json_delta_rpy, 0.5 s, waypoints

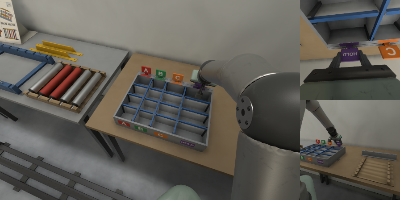R 464 506 101, 45 36 -82, -63 78 0, 53. Base. Camera -28 212 635, 32 50 -80, 84 -54 0

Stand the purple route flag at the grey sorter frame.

{"arm": {"position": {"x": -2.6, "y": -2.0, "z": 18.0}, "grip": 0.59}}
